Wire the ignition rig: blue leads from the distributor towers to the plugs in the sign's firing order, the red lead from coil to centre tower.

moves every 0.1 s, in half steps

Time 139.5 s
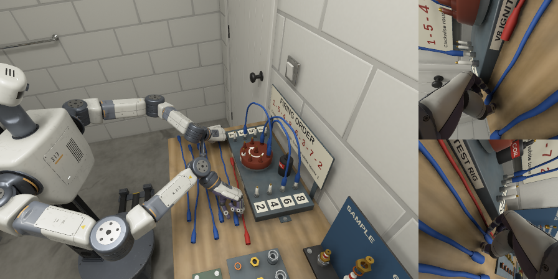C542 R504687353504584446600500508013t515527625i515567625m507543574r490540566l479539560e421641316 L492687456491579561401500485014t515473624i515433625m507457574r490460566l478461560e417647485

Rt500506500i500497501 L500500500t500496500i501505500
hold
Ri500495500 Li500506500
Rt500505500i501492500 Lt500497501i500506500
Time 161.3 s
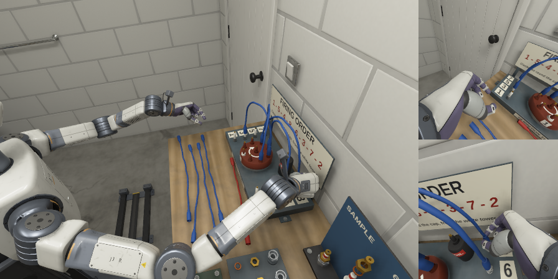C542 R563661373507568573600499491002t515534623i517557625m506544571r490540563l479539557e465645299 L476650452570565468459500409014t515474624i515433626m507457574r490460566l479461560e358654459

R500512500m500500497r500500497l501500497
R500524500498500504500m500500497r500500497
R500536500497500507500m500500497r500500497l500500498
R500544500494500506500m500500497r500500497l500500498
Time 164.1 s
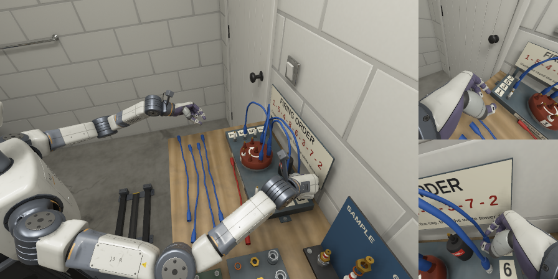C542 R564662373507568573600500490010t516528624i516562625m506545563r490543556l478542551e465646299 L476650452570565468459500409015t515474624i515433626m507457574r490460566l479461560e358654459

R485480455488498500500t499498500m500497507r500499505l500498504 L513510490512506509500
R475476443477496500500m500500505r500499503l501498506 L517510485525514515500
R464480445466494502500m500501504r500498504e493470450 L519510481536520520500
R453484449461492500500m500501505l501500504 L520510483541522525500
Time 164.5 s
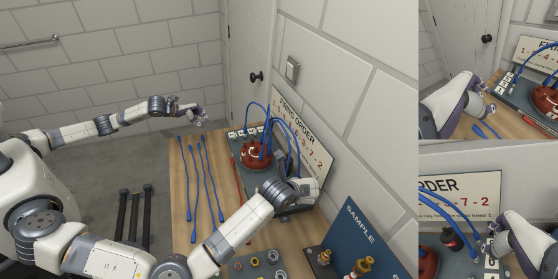C542 R559659363505579562600499493014t515526624i515567625m506544570r490540562l479539557e464642290 L479653449560576474450509414015t515474624i515432626m507456574r490460566l479461560e362650457

R445488451459492501500m500499503r500499503l500500502 L521512485542522526500
R437494454459492501500m500500502r500500502 L520512483542522526500
R434498456459494501500 L520512483542522526500
R430504461462494502500r500501501 L520512483541520525500
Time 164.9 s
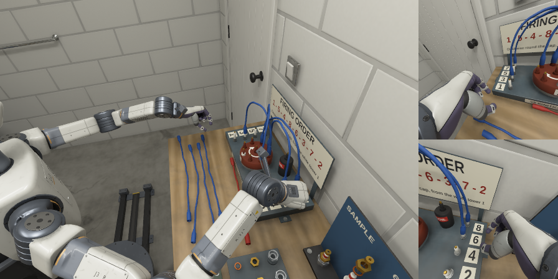C542 R546657352503593537600497498014t515526624i515567625m507544574r490539565l478539559e462638280 L483656447541591491435522428015t515474624i515432626m507456574r490460566l479461560e369642454

R428508466462492502500 L521514480541522525500e533460473
R425512468460492503500 L521516480542522526500
R427516472459492501500 L519514481542522526500e531458467
R428522473459494501500 L520516479542522526500e530448465
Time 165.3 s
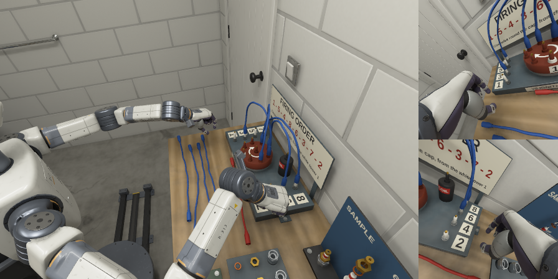C542 R531660344502600509600498504014t515526624i515567625m507544574r490540566l478539559e459635273 L486659444523596513420527446015t515474624i515432626m507456574r490460566l479461560e376634447

R431526479460494503500 L519516481541522525500e528446465
R436530483460494503500e499498498 L519516481541522525500e530460456
R442534486459492501500 L519516481541522525500
R453540491459492501500 L518520480541522525500
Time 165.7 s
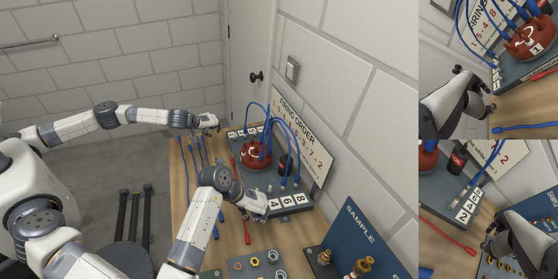C542 R518666338501598481600500508014t515526624i515567625m507544574r490540566l478539559e458634271 L490662441510592538408523468015t515474624i515432626m507456574r490460566l479461560e382625438

R462542495462494502500 L516520481541520525500
R473538498466494502500 L516516483536518520500
R483534499473496502500 L512512488526514517500
R489526502484498500500 L508510490516510511500
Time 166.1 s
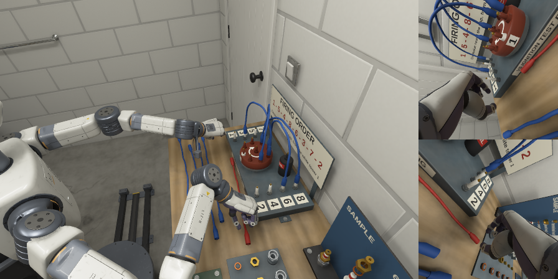C542 R511673336502591458599503512014t515526624i515567625m507544574r490540566l478539559e459637275 L492665438503580559402514485015t515474624i515432626m507456574r490460566l479461560e387625428

R497520502491498501500 L506508494508504505500
R498512501 L502504496503502501500
L502502499
hold
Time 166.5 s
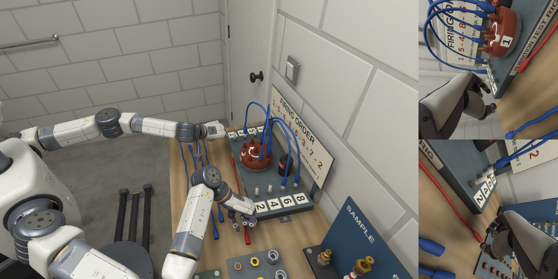C542 R511676337502589454599504513014t515526624i515567625m507544574r490540566l478539559e460638276 L493666438502578562402512488015t515474624i515432626m507456574r490460566l479461560e388626426

hold
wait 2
R502500503 L498500501500498500500 B500501498
R501500506 L496500505 B501502496
R501500509500498500500 L492500507500498500500 B502502495
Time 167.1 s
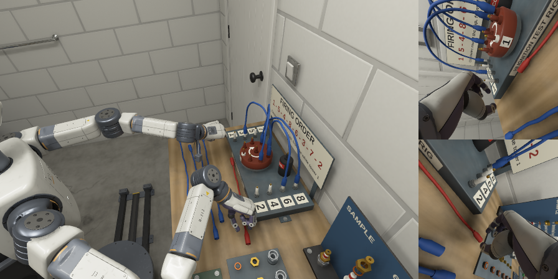C542 R511676337502589454599504512014t515526624i515567625m507544574r490540566l478539559e460639277 L493666437502578562402513488015t515474624i515432626m507456574r490460566l479461560e388626426

R503500512500496500500 L493500511500496500500 B502503493
R504500514500496500500 L491500512500496500500 B502504491
R502500515500496500500 L487498513500496500500 B503505489
R503500517500496500500 L484500517500494500500 B503506488
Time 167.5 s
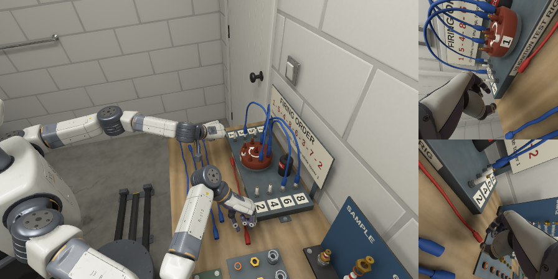C542 R511676337502589454599504512014t515526624i515567625m507544574r490540566l478539559e458639277 L493666437502578562402513488015t515474624i515432626m507456574r490460566l479461560e389626430

R503500521500494500500 L485502518500494500500 B503507486
R505500523500494500500 L484502519500494500500 B504507485
R506500525500492500500 L482500520500494500500 B505507483
R508502528500492500500 L481500523500492500500 B505508482
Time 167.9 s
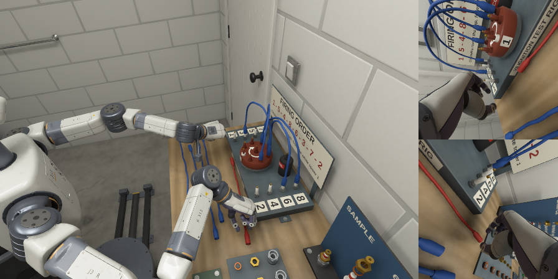C542 R511676336502589454599504513014t515526624i515567625m507544574r490540566l478539559e456640278 L493666438502578562402513488015t515474624i515432626m507456574r490460566l479461560e391626435

R507500531500492500500 L481500526500492500500 B504509481
R505498532500492500500 L478498525500492500500 B505510479
R506498534502490499500 L476498526500490500500 B505510478
R511502533502490499500 L479502527500490500500 B505511478
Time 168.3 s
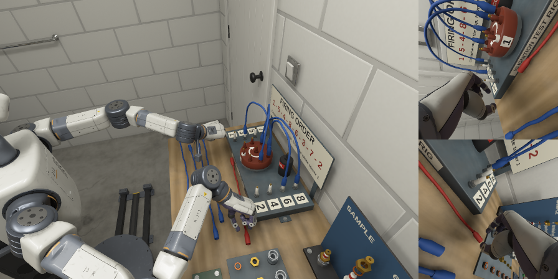C542 R511676337502589455599504513014t515526624i515567625m507544574r490540566l478539559e453641279 L493666437502578562402513487015t515474624i515432626m507456574r490460566l479461560e393626440

R509502534500490500500 L478502530500490500500 B505511477
R510500536500490500500e513500525 L476500531498490501500 B505512476
R509500539500490500500e513500525 L476500531499490503500 B505512476
R510498536500490500500e513498525 L476500531500490500500 B505512475
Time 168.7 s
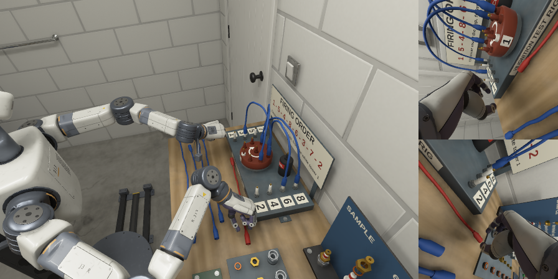C542 R511676337502589454599504513014t515526624i515567625m507544574r490540566l478539559e449642281 L493666437502578562402512488015t515474624i515432626m507456574r490460566l479461560e396626447

R511500538500490500500 L478500530500490500500 B505512475
R513500537500490500500 L477500532500490500500 B504513475
R514502538500490500500 L479500531500490500500e491490524 B504513475
R511500538500490500500 L477500532500490500500e494492520 B504512476
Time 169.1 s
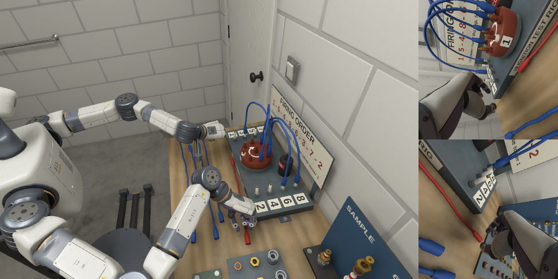C542 R511676337502589454599504512014t515526624i515567625m507544574r490540566l478539559e445642284 L493666437503578562402513488015t515474624i515432626m507456574r490460566l479461560e400626452

R513500537500490500500 L481500530500490500500 B504512476
R514500536500490500500 L480502529501490502500 B503512477
R514500536500490500500 L483500529500490500500 B503512477
R512500535500490500500 L483498529500490500500 B503512477
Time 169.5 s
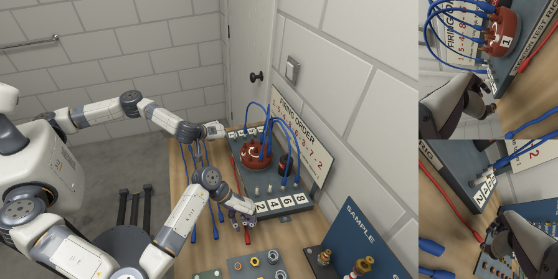C542 R511676336502589454599504513014t515526624i515567625m507544574r490540566l478539559e441643287 L493666437502578562402513488015t515474624i515432626m507456574r490460566l479461560e404625457

R512500532500492500500 L484500528500490500500 B502511478
R514500531500492500500 L485500525500492500500 B502511480
R512500528502492499500 L486500523500492500500 B502510481
R513500529502492499500 L488500523500492500500 B501509482
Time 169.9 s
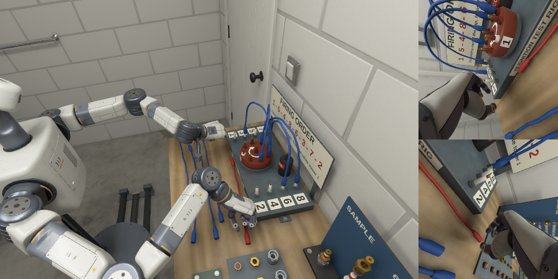C542 R511676336502589455599504512014t515526624i515567625m507544574r490540566l478539559e437643289 L493666437502578562402513488015t515474624i515432626m507456574r490460566l479461560e407625461

R511500526500492500500 L488500523500492500500 B501508483
R511500522500494500500 L488498519500494500500 B502508485
R511500522500494500500 L491500517501494502500 B501508486
R510500520 L494502518 B500507488
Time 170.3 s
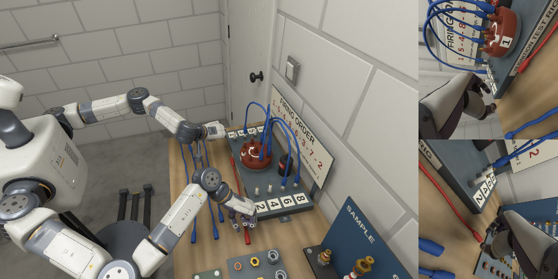C542 R511676336502589455599505513014t515526624i515567625m507544574r490540566l478539559e434643291 L493667437502578562402512488015t515474624i515432626m507456574r490460566l479461560e409625463

R506498517499496498500 L492500514500496500500 B501505490
R506500513500496500500 L493500511 B501504491
R506502510500496500500 L498500508500496500500 B500503493
R504502507 L497500507 B500503495
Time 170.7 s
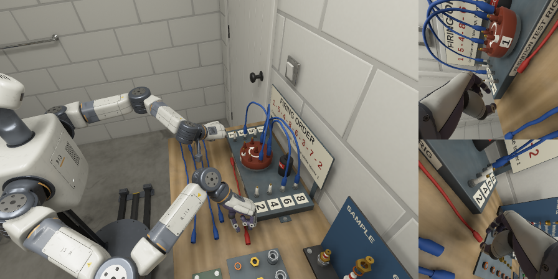C542 R511676336502589454599504513014t515526624i515567625m507544574r490540566l478539559e432643292 L494666437502578562402512488015t515474624i515432626m507456574r490460566l479461560e411626465

Le501492502 B500502497
R501500502 L499500503
R501500502
hold
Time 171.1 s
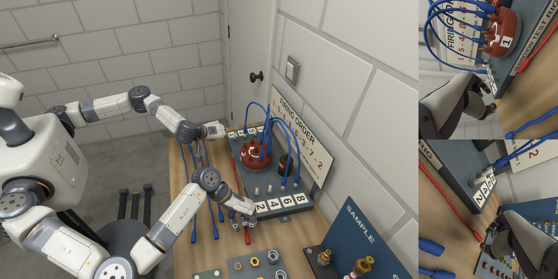C542 R511676336502589454599504512014t515526624i515567625m507544574r490540566l478539559e432643293 L493666437502578562402513488015t515474624i515432626m507456574r490460566l479461560e411625465

hold
hold
L508514467
L517526436
L522536412
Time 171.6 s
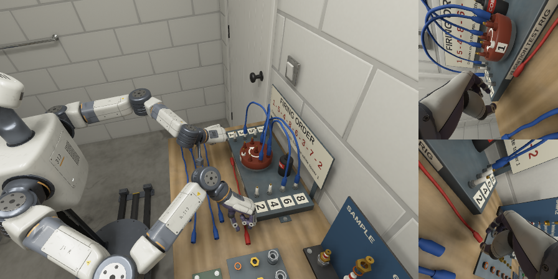C542 R511676337502589454599504512014t515526624i515567625m507544574r490540566l478539559e432643293 L495669431502578562402512488015t515474624i515432626m507456574r490460566l479461560e413627458

L522534417
R498500501 L517530427
L514522442
L511516463
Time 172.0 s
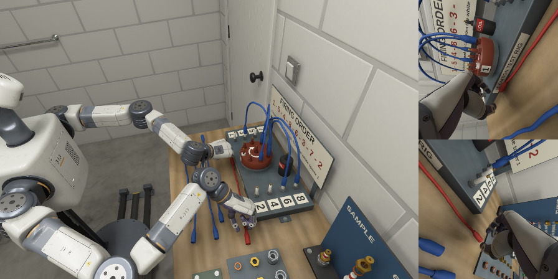C542 R511676336502589454599504512014t515526624i515567625m507544574r490540566l478539559e432643293 L499675416502578562402512488015t515474624i515432626m507456574r490460566l479461560e415631442

L507510477
hold
hold
hold
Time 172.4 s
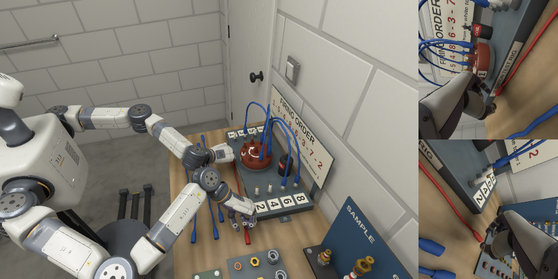C542 R511676336502589454599504512014t515526624i515567625m507544574r490540566l478539559e432643293 L500676413502578562402512488015t515474624i515432626m507456574r490460566l479461560e415632438

R502520487 L496522509
R502538476 L495540515
R502538480 L497536514e497528514
R502526492
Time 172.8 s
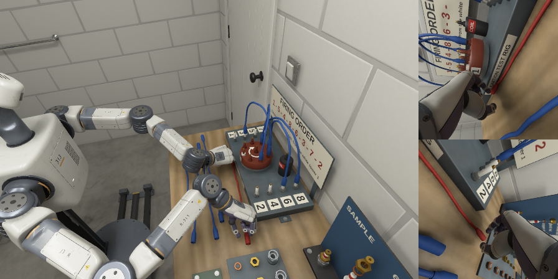C542 R511682333502589454599504512014t515526624i515567625m507544574r490540566l478539559e431646291 L499682415502578562402513488015t515474624i515432626m507456574r490460566l479461560e415635440

R502518499
R497514499
R490506499
R482498497i500500501
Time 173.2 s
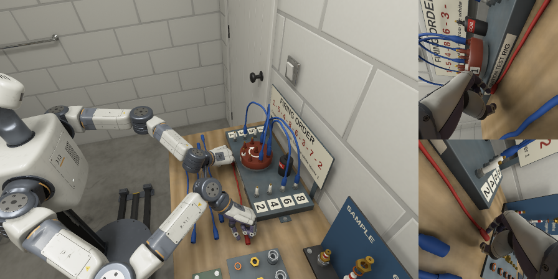C542 R511684333502589454599504512015t515526624i515567625m507544574r490540566l478539559e430647290 L499682416502578562402512488015t515474624i515432626m507456574r490460566l479461560e415636440

R477496497
R476498496
R475500494i500498500
R475504494
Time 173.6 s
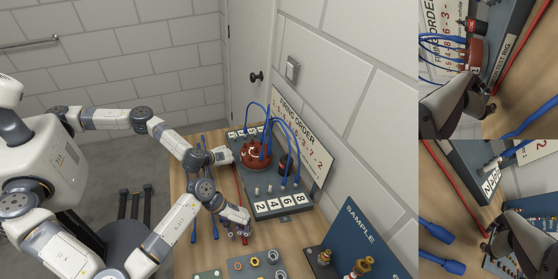C542 R506683332503589454599503512015t515526624i515569626m507544574r490540566l478539559e428647287 L499682416502578562402512488015t515474624i515432626m507456574r490460566l479461560e415636440

R476506496i500497499
R475510494i500496499 L500502500
R474514492i501495499 L500510500
R479518492 L502516499
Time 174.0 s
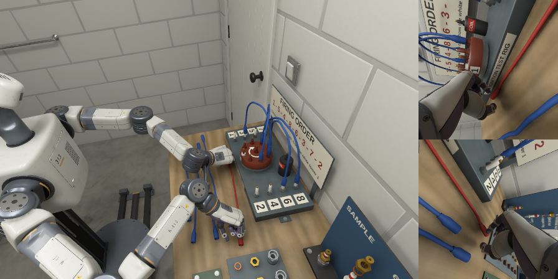C542 R501683332503589454599503512013t515526624i515564625m507544574r490540566l478539559e426647284 L499682416502578562402513488015t515474624i515432626m507456574r490460566l479461560e415636441

R490512495 L502518499
R495502499 L499516498
R491488501i500502500 L490508499
R489474502i500502500 L482500497i500501500
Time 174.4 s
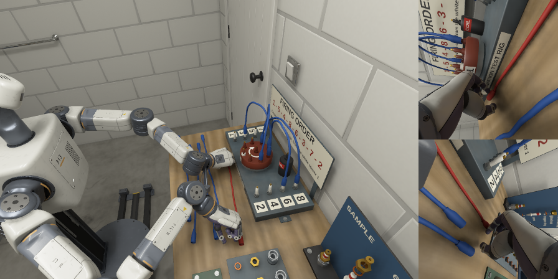C542 R499684331502589454599504512013t515526624i515565625m507544574r490540566l478539559e425648283 L499685415502578563402513488016t515474624i515430626m507456574r490460566l479461560e415638441

R501472506497506499500 L477498497
R520478514496510500500e524488532 L477498497i501503499
R529484520494512501500e530486542 L476500498i501503499
R527488518493512500500 L475504497
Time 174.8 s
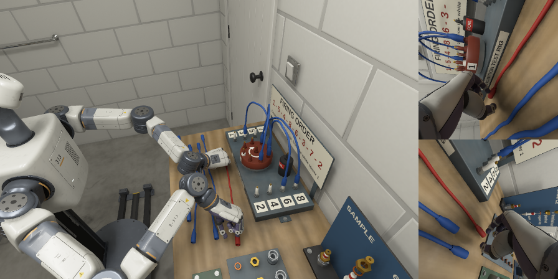C542 R501679333499588452600504507014t515526624i516566625m507544574r490540566l478539559e429645287 L494684415503578563402513488015t515474624i515431625m507456574r490460566l479461560e414637444

R518492510495510499500 L474506495i501503500
R510494505 L476506496t500501500i501500500
L479492496t501493499i501506499m500500499r500500499l500499499
L485476498t502483496i502515496m500500497r500500497l501500498
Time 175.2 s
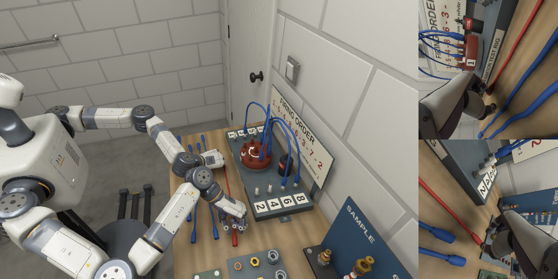C542 R504678335498587450600504502014t515526624i516566625m507544574r490540566l478539559e431645292 L489684414502578563402513488013t515473624i516434625m507456574r490460566l479461560e414638447

L509472495503504501500t502475492i503523492l501500497
R500500500 L533480492505510501500t499506501i498494501m500500502r500500501l500500501
L546486491505514501500m500500502
L543488493504512500500i498487504m500500502l500500502
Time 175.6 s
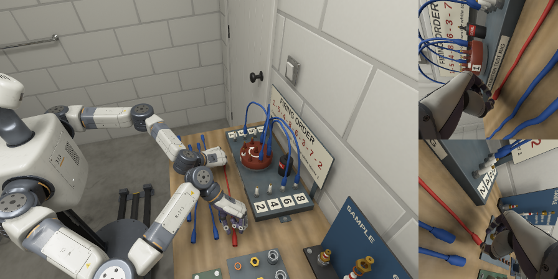C542 R504678335498587450600504502014t515526624i516566625m507544574r490540566l478539559e431645292 L494679413505576564401512494005t515468623i516438624m507456574r490460565l479461559e415635444

L530490496504508500500
L515494498502506499500
L506498499
hold
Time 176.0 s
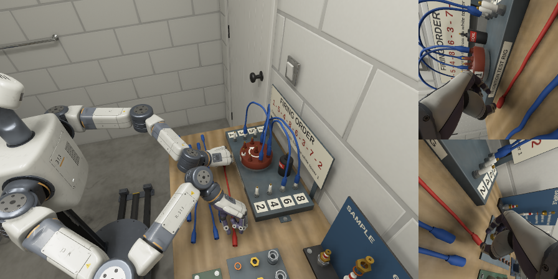C542 R503678335498587450600504502014t515526624i516566625m507544574r490540566l478539559e431645292 L498678412508575565401512499014t515473624i515433626m507456574r490460566l479461560e415635442

hold
hold
R500518500505512501500 L499520505496492500500
R498536501510520501500 L499536510491484501500e497514490
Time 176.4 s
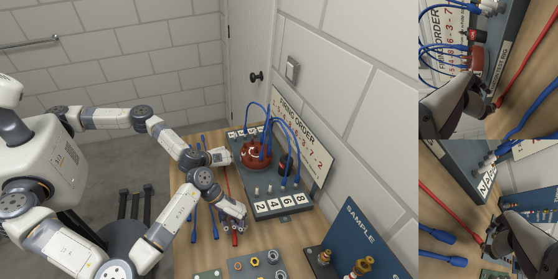C542 R503680335495588452600504497014t515526624i516566625m507544574r490540566l478539559e431645292 L498680413506577564401512495014t515474624i515433626m507456574r490460566l479461560e415635442

R499542503509516499500 L500542507493488500500e498514489
R501534502 L501532502
R500522500 L500522500
R500514500 L500512500
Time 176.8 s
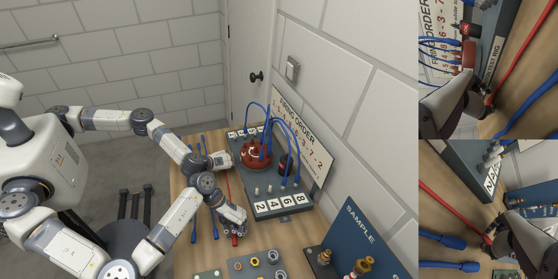C542 R503686335493589455600504493014t515526624i516566625m507544574r490540566l478539559e431648293 L498686413504578562401513491014t515474624i515433626m507456574r490460566l479461560e414638440

R500506500 L500506500
R500504500
Rt500504500i500497500 Lt501496501i500505500
hold
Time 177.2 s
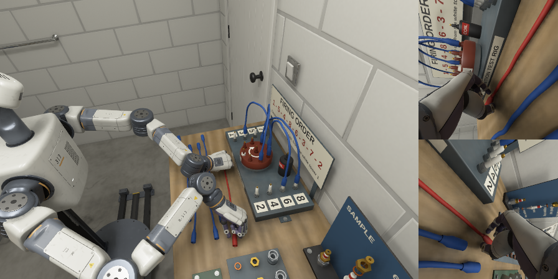C542 R503687335494589455600504493012t515528624i515566625m507544574r490540566l478539559e431649293 L498687413504578562401513491011t513472624i515436626m507456574r490460566l479461560e414638440

Rt500504500 Lt501496501i500506500
Rt499503500i500496500 Lt502494500i501506500
Rt499503500 Lt502493500i501506500
Rt500503500i501496500 Lt502493500i501506500
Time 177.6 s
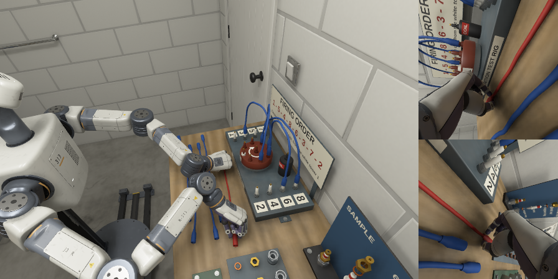C542 R503686335494589455600503493007t515532624i515564625m507544574r490540566l478539559e431649293 L498687413504578562401513491004t513468625i516441626m507456574r490460566l479461560e414638440

Rt500503500i500495500 Lt503493498i501507498
Rt500503500i500495500 Lt504482493i503518492m500500498r500500498l500499498
Rt500499500 Lt505472488i505528486m500500497r500500497l501500497
Rt501510497i502488496m500500499r500500499 Lt505469486i506530484m500500497l501500497
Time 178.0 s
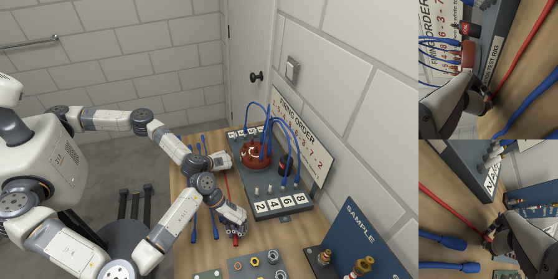C542 R503686335494589455600503493005t515533624i515562626m507544574r490540566l478539559e431649293 L498687413504578562401513491001t513466624i516443625m507456572r490460564l479461557e414639440

Rt502521492i504478491m500500497r500500497l501501498 Lt505469486m500500497r500500497l501499497
Rt504530487i506471486 Lm500500497r500500497l501500497
Rm500500497r500500497l501501497 Lt505477491i504523490m500500497l500500498
Rt504529487m500500497r500500497 Lt505485495i503515494m500500497r500500497l500500498
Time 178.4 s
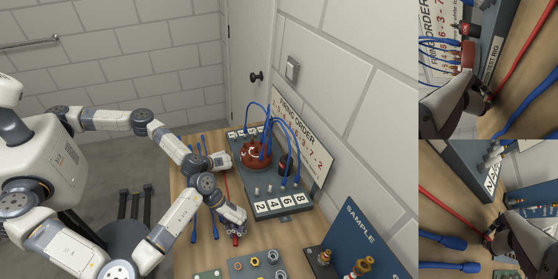C542 R503686335494589455600503493002t515535624i516559625m507544571r490540562l479540556e431649293 L498687413504578562401513491000t512465624i517443626m507456568r490460560l479461554e414639440

Ri506472486m500500497l500500498 Lt505483494i503518493m500500497l500500498
Rm500500497r500500497l500500498 Lt506480493i503521491m500500497r500499497l500499498
Lt505477491i503524489m500500497l500499498
Rm500500497r500500497l500501498 Lt506479492i504522490m500500497
